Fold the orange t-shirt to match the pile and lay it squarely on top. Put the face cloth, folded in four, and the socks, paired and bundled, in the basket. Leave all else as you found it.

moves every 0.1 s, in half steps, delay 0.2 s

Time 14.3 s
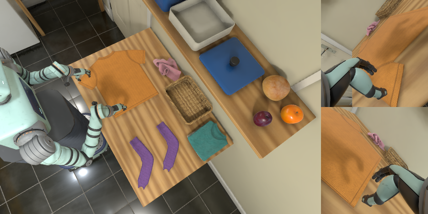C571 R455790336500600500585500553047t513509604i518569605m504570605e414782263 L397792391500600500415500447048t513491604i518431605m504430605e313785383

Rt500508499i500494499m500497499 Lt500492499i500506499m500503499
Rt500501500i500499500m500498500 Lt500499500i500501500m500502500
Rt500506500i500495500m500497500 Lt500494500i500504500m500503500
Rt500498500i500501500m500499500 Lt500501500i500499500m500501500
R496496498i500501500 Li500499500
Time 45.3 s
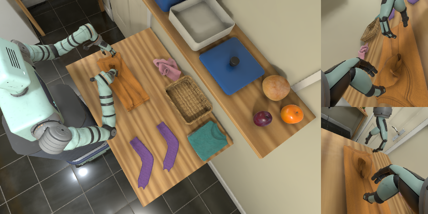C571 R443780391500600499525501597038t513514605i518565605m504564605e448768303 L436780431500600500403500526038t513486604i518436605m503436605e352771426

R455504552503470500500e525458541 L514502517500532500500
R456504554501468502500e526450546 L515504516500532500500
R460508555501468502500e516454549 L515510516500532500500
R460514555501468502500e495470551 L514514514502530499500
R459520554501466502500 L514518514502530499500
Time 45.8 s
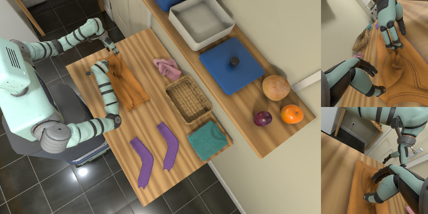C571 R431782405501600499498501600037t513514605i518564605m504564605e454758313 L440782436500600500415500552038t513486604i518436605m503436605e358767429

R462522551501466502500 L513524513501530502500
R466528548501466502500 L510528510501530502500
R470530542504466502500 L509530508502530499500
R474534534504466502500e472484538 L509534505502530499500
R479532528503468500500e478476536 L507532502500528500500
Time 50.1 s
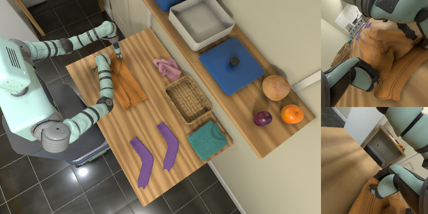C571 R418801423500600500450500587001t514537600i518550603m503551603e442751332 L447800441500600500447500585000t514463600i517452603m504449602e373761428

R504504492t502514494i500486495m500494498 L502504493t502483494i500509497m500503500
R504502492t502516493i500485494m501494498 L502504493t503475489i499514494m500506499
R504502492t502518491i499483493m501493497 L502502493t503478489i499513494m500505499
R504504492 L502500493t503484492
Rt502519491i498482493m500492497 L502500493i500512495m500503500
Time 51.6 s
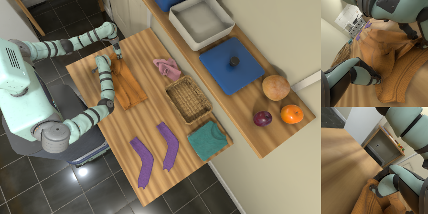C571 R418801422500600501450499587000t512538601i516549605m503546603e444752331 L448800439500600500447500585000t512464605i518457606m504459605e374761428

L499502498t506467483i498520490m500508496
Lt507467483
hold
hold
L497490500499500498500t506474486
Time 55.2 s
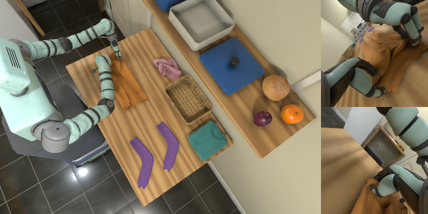C571 R418801422500600501450499587000t512538602i516549605m503546604e444752331 L445800443504600493447509584043t513488604i518433606m503433605e372760430

L499510498
L499506498m501499500
L499504498
Lm501499501
hold
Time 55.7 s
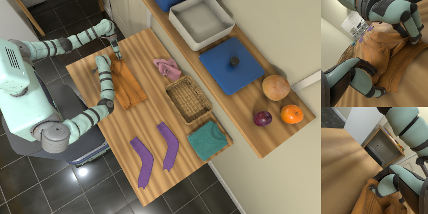C571 R418801422500600501450499587000t512538602i516549605m503546604e444752331 L445800443504600493447508584043t513489604i518433606m503433605e372760429

L497502497
hold
Lt500500501m500499501
Li500500499
Lm499499501
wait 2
Lt500497499i500501500m500502499
L500502497t501489498i500506500m500504499
L501502494t502480496i499512499m500507498
L501502494t503471492i499519497m500511498
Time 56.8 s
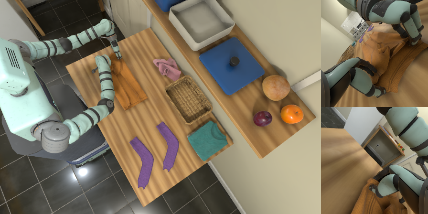C571 R418801422500600501450499587000t512538602i516549605m503546604e444752331 L445800443504600493447508584041t512487605i518433605m503434605e372760429

L501500494t502476492i499517496m500512498
L501500494t501487496i500511497
L501502494t500497500i500506499m500506500
L501502494t499501502i500503500
L501502494t499502501m500503501
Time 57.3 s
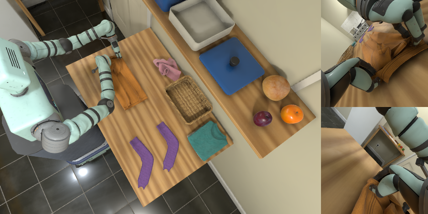C571 R418801422500600501450499587000t512538602i516549605m503546604e444752331 L446801442505600493447509584004t515463600i517449603m503445603e372761429

L501502494t499503501i500501500
L502502496m500502501
L501504494t499501501
L501502494t499495499i500504499m500502500
L501502494t500486495i500509497m501504499
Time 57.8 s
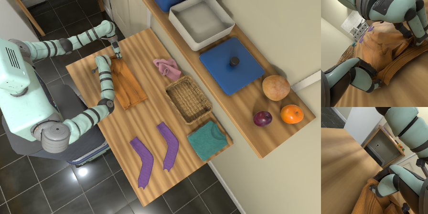C571 R418801422500600501450499587000t512538602i516549605m503546604e444752331 L446800441505600493447509584007t515468602i517450604m503448603e372761428

L502504493t501480491i500512495m501506498
L502502493t501480490i500513495m501507498
L502502493t501480490
Lt501480490m500506498
L502504493t501479490i498514494m500506498
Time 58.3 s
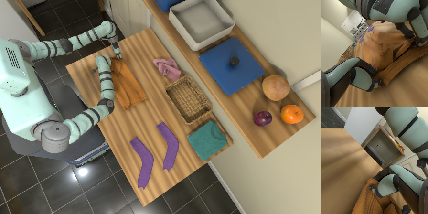C571 R418801422500600501450499587000t512538602i516549605m503546604e444752331 L447801440505600493447508584002t515466602i518452603m504451603e373761428

L502504493m500507498
L501502494t501478489i499515494
L501502494
Lm500506498
L499504496i500515493
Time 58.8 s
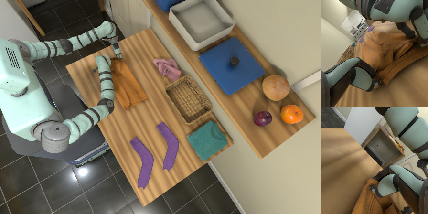C571 R418801422500600501450499587000t512538602i516549605m503546604e444752331 L447800439505600493447508584001t515466602i516452604m504453603e373761428

Lt501477489
Lm500506498
hold
Li501516493
Lm500507497
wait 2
R503484495501500502500t504520490 L502488493503500503500
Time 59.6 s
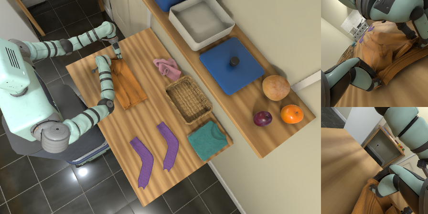C571 R418801422500600501450499587000t512538602i516549605m503546604e444752331 L447800439505600493447508584000t514466603i514452604m503454603e373761428

R507466489504500502500 L506472488507500505500
R509460482505500503500 L510462484509500505500t502477488
R509460480505500503500 L509458480509500505500i503516493
R508460478505498503500t504520489i500479491 L508460478509500505500
R510462477505498503500m501492497 L511462478509500505500
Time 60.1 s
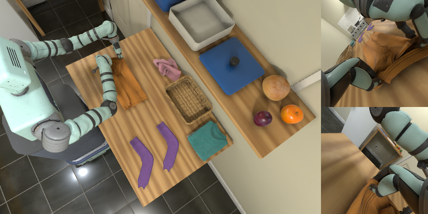C571 R420794420498600504450496587000t512538602i516549605m503546604e448752328 L449795437501600498447502585000t514466603i514452604m503454603e373760428

R512466477507500505500 L512466477509500508500
R516468475508500507500t504521489i499479490 L514468476511500507500
R516470472511500507500m501492496 L516470472513500507500
R516474469511500507500 L516472469512500508500
R518476468511500507500 L518472468512500508500
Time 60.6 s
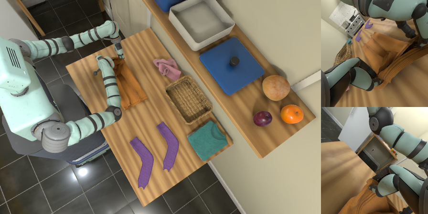C571 R424785414494599510450488586000t513538602i518549606m503545604e454752321 L452786431495600508447490584000t514466603i514453604m503455603e376757429

R519478467511500507500 L518474468512500508500
R519478467511500507500 L519478467512500508500
R518482468508500507500 L518482468512500506500
R509488480505500503500 L509488480507500502500
R501496492501498502500 L501494492
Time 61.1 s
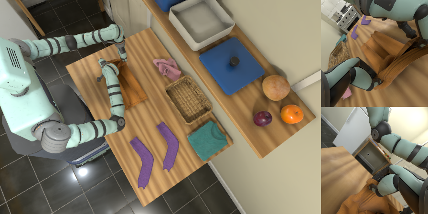C571 R429779406488597521452476584000t513538602i518549606m503545604e459755309 L457780423487597520448476582000t514466603i514453604m503455603e384752428

L499496498500500500500
L497496500
hold
hold
B500496500
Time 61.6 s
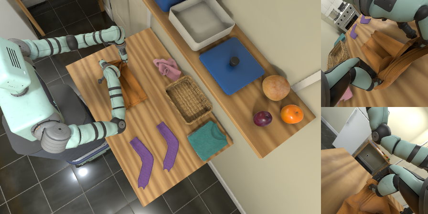C571 R429779405486597522451474583000t513538602i518549606m503545604e460755306 L458779422486597522449474582000t514466603i514453604m503455603e385751428

B500485500
B500470500
B500456500
B500448500
B500447500
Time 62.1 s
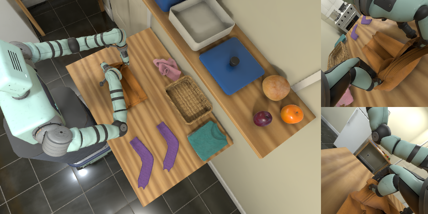C571 R435779395487597521451475584000t513538602i518549606m503545604e467755295 L464779412486597521448475582000t514466603i514453604m503455603e392751417

B500451500
Lt502476488 B500461500
R492498509 B500474500
hold
Li503517493m501506498
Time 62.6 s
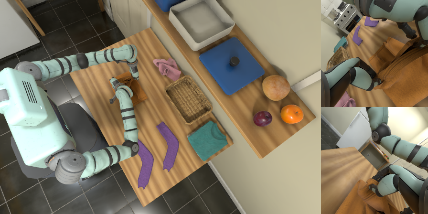C571 R449779374486596522451474583000t513538602i518549606m503545604e479755276 L478779391486596522449473582000t514465603i514452604m503455603e404751398

hold
Lm501507497
Lt502475487i502518492
Lm500508497
hold
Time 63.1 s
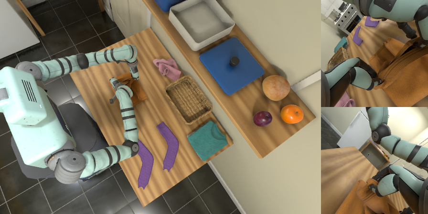C571 R448779375486597522451475584000t513538602i518549606m503545604e479755276 L477779392486597522449474582000t515466603i515453605m504455604e404751398

hold
Lt501474486i500519491m500507496
hold
hold
hold
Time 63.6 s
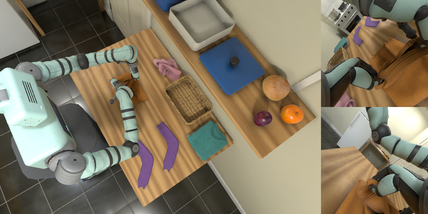C571 R449779374486597522451474584000t513538602i518549606m503545604e479755276 L477779392486597522449474582000t516466604i517453605m503458603e404751398

hold
R506498485505500503500 L506498485505500503500
R515502470511500507500 L515500470511500507500
R518504465513500507500 L518502465513500507500
R518506465513500507500 L518504465513500507500
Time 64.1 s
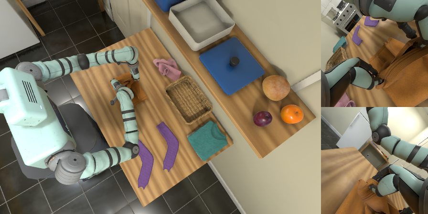C571 R450779373485596524452471583000t513538602i518549606m503545604e479756274 L478780390484596524449471581000t517466604i518453605m503460602e405751397

R518510468513500510500 L516506469513500507500
R515512470513500510500 L515508470515500509500
R516514472515502509500 L515510470515500509500
R514516473515502509500 L516512472515500509500
R513520474515500509500 L513518474515500509500
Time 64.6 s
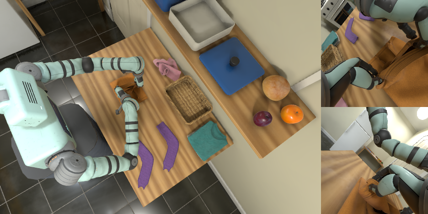C571 R455782364477589538456455578000t513538602i518549606m503545604e477764258 L484782381476589538452455576000t517465603i518453605m503460602e415747390

R512524477513500507500 L511522476515500509500
R511526481511500507500 L509524480515500509500
R507526484511498507500 L507526484513502507500
R506528485511500507500 L504528486513502507500
R504528486511500507500 L503526487512500506500
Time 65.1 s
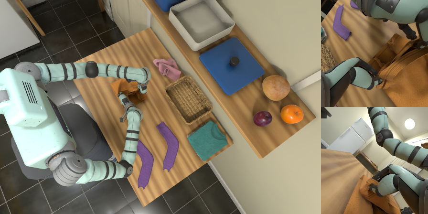C571 R459789358470582548459443571000t513538602i518549606m503545604e470770251 L487789375468581550457441569000t517465603i518453605m503460602e422744381

R502518493i498478490 L501516492508500504500
hold
Rt503521489
Rm501492496
hold
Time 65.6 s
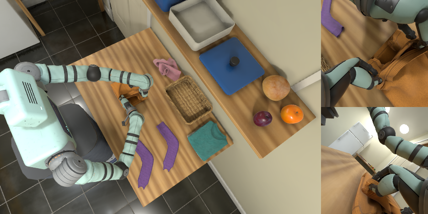C571 R459794357467579552461438568000t513538602i518549606m503545604e466773249 L488793374465576555460435565000t517465603i518453605m503460602e424743376

hold
hold
L496498501
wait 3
R499496498496500498500 L497496497496500495500i498519491
R501496494493500495500t502516492i498482492m501494497 L499494496492500493500t499480491i498515494m500501500
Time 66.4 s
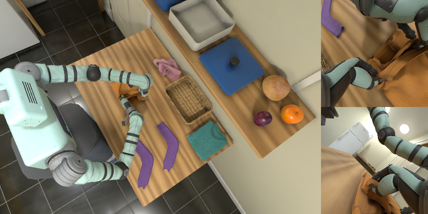C571 R459794357467579552461439569000t513539602i519549606m503545604e466773249 L488794374466576555460435565000t517465603i518453605m503460602e424744377

R501496494492500493500t501502499i499493497m501500500 L499494496489500493500t497494498i499505498m500495502
R501496494491500495500t500493502i499499499m500503501 L499494496489500493500t496504501i501500500m500491503
R501496494491500495500t500487502i499504499m500508500 L501494494489500493500t497510501i502495500m500487503
R502494496491500495500t500490502i499501499m500505500 L501496494491500495500t497507501i501498500m500492502
R501494494491500495500t500489501i500507500m500508500 L501496494491500495500t498509500i500493500m500493500
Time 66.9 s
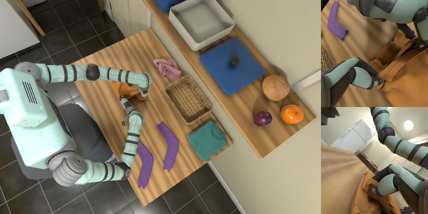C571 R460794355471583547459444572000t513536603i518549606m503546605e469771248 L488793373470582549457442569000t515466604i517452605m503456604e422745379

R501496494492500493500t500496500i500503500m500503500 L499496496489498493500t499502500i500498500m500499500
R500496497492500493500t500494500i500507500m500506500 L499494496489498493500t500506500i500493500m500494500
R499496496491500495500t500499500i500502500m500502500 L499494496489500493500t500502500i500498500m500498500
R501496494491500495500t500495500i500506500m500506500 L500496497489500493500t500506500i500494500m500494500
R502496496491500495500t500498500i500502500m500502500 L502496496491500492500t500502500i500499500m500499500
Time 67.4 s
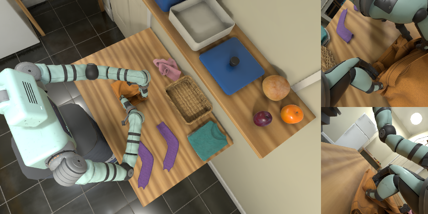C571 R461793354475588540456453577019t513523604i517555605m503555605e473768248 L490793371474588541453452574018t512476605i518446605m503446605e420747380

R501496494491500495500t500494500i500506500m500506500 L501496494492500493500t500507500i500494500m500494500
R501496494492500493500t500495500 L499496496491500495500
R500496497495500497500
hold
hold
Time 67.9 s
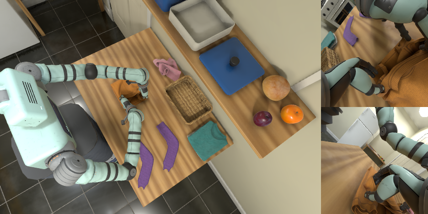C571 R462793352480592533454462580032t513517604i517562605m503562605e477764248 L491793370480592533450462578032t512483605i518439605m503438605e418749382

hold
R497496500
hold
R501498494496500498500 L501498494495500497500
R506500488489500493500 L506500485488500492500
R507498484484500490500 L511502478484502490500
R509498482483500488500 L511500478483502488500
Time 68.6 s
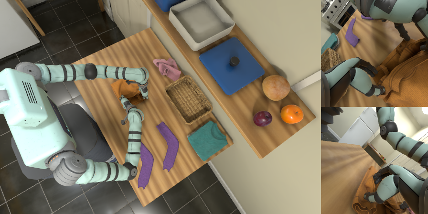C571 R463793351481594529454465582035t513516604i517563605m503563605e477764248 L491793369482594529450466579035t512485605i518437605m503437605e418749382

R509498482483498488500 L509500480483500488500
R507498484481498489500 L508500481481500489500
R506498485481500489500 L506498485481500489500
R506498485483500488500 L506498488483500488500
R506496488484500490500 L506498488484500490500
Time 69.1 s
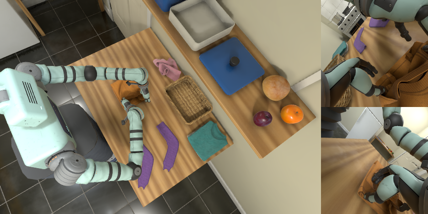C571 R466794346492599513450484585035t513516604i517563605m503563605e483757249 L495794363492599513448485584035t512485605i518437605m503437605e416752380

R504496489485502491500 L503496487485500491500
R504492486487506493500t500499500i500501500m500501500 L504490489488500492500i500499500m500499500
R505484483493514498500 L504484489
R505476483499516498500i500501500 L502478490t500501500i500499500m500499500
R503472485500516500500t500499500 L502470490i500499500m500499500e509484508
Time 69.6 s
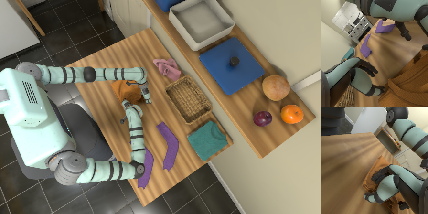C571 R468792342500600500455500589036t512515604i517564605m503564605e488751249 L497793359500600500447500585036t512485605i518436605m503436605e415755379

R502470486500514500500t500499500i500501500m500501500 L502466493i500499500e508480514
R500470490500512500500 L499468496e508482509
R498470491500512500500t500499500i500501500 L499468498t501501500i500499500m500499500e506484511
R497468493500510500500 L499466498e507480518
R498474494500508500500 L497474500e505482516
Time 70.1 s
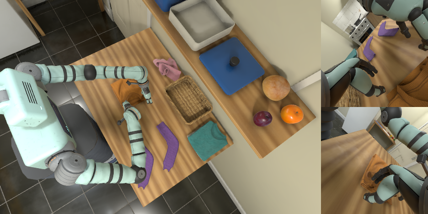C571 R469786338500600500466500594038t512514604i518565605m503565605e489748246 L498786357500600500447500585038t512486605i518435605m503435605e416752382

L497484500t500501500
hold
L497498500
hold
hold
hold
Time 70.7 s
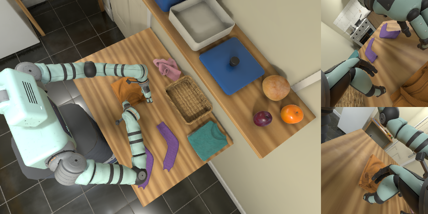C571 R469782337500600500471500596039t512514604i518565605m503565605e490746244 L499782357500600500447500585040t513487605i518435605m503435605e417749385

R496496501
hold
R497498500
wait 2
R494496502500516500500t500499500m500501500 L494496505
R489494506500532500500i500501500e492516506 L492496509501502502500i500499500m500499500
R488492507500538500500e490518510 L490498510
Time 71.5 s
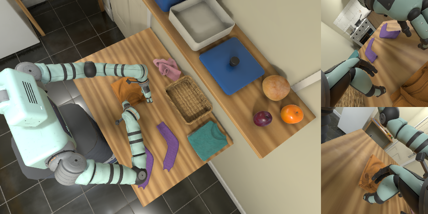C571 R469782337500600500470500596039t512514604i518565605m503565605e490746244 L498782357500600500447500585040t513487605i518435605m503435605e417749385

R491494508500538500500e492516512 L490498510503502500500t500501500
R491494508500538500500e490516516 L492498512503502500500
R491496508499538498500t500499500i500501500m500501500 L492498509503502503500i500499500
R491496508499538498500 L492498509
R492496509500538500500 L492500509503502500500t500501500m500499500
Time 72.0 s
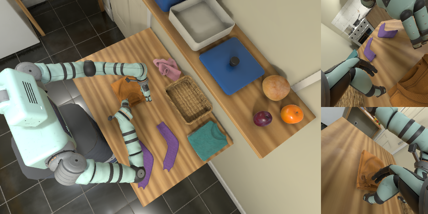C571 R467781339499600500504500600040t512513604i518566605m503566605e488750247 L497782360499600502449498586041t513487605i518434605m503434605e416749386

R490496510502538499500 L492500509503502500500
R489496509502538499500t500499500 L492500509501502502500
R491496508500538500500 L492500509501502502500
R492496509499538498500i500501500m500501500 L493500508503502500500t500501500i500499500
R492496509499538498500 L493500508504502502500
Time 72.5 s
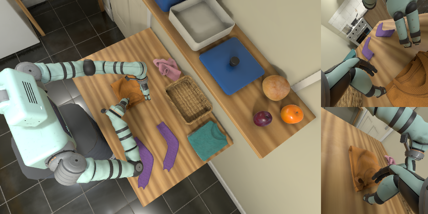C571 R465781342500600500540500592042t512512604i518567605m503567605e485755254 L495783362498600504450496587042t513488605i518433605m503433605e415748387

R492498509500536500500t500499500i500501500 L492500506t500501500m500499500
R490500513500536500500 L491502508501502502500
R491502518499538498500i500501500m500501500 L490506510503502500500t500501500i500499500
R495508522499538498500 L492508512504502502500
R497516525500538500500t501499500i500501500 L492510512504502502500t500501500i500499500m500499500
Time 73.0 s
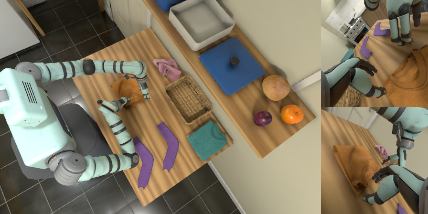C571 R463781345499600500569500572044t512511604i518567605m503568605e478761264 L494784365496600506452493587044t513489605i518433605m503432605e415748388

R499522527500538500500 L492514512504502502500
R503526529500538497500t500498500i500501500m500501500 L490516510504502502500t500501500i500499500m500499500
R504528530500538497500 L492518509503504500500
R505528529502534499500t500499500 L493518508503504500500
R504516517502522499500e488496523 L495510504
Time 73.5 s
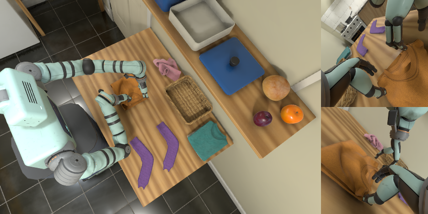C571 R463787352500600499591501542046t513510604i518569605m503569605e466768276 L492788369495599509454489588046t512490605i518432605m503431605e413749389

R501504504e503494507
Re506496501
hold
hold
hold
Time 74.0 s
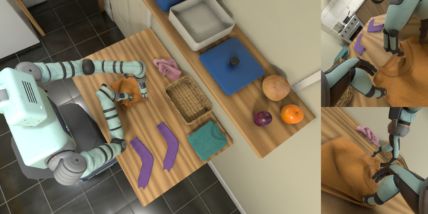C571 R464791356500600499597500526047t513509604i518569605m503569605e461768281 L491791370495599511455488589047t512490605i518431605m503431605e413750389

R499502498 L499502498
R499512498 L497510497
R499518498 L499516496
R499520498 L499514496
R502520499 L499508496
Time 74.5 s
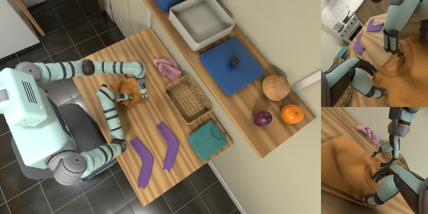C571 R464793356500600500597500526047t513509604i518569605m503569605e462768281 L491793370495599511455488589047t512490605i518431605m503431605e413750388

R499520498 L499510496
R499516498 L500512497
R499510498 L499508498
R499504498 L497502500
R499502498 L497502500
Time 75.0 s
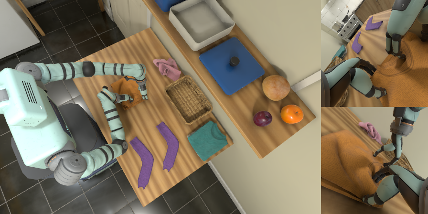C571 R465799356500600500597500526047t513509604i518569605m503569605e463768280 L491797369495599511455488589047t512490605i518431605m503431605e413751387

R499502498 L499504498
L499504498
R499502498 L497504500
L497504500
Rm501501501 Lt500501500
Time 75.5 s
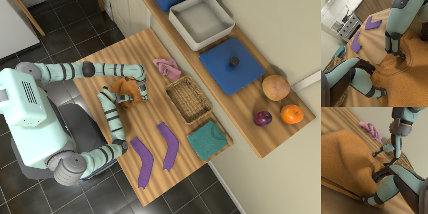C571 R464800356501600500597500526047t513509604i518569605m503569605e463768280 L491799369495599511455488589047t512490605i518431605m503431605e413752386

R500502500i500501501 L498502501
R500504500 Lm501499500
L497504500i499499500
Ri500501500 Lt501500500
L498504501501500502500
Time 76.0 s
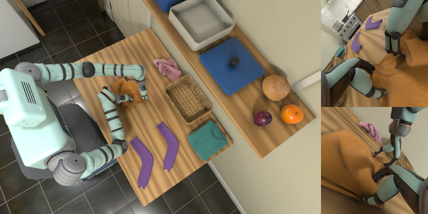C571 R464800356501600500597499526047t513509604i518569606m504569605e463768280 L491799369495599510455489589048t512491605i518431605m503431605e413752386

hold
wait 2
R502502499t500503500i500499500m500499500 Lt500497500i500502500m500501500
Rt500510499i500494499m500497499 L497504503t501488499i500507500m500504500
R503504500t501520497i500488498m500494499 Lt501479496i500514498m500507499
R503502500t502528493i499481496m500490498 L495502504t502470492i500520496m500511498
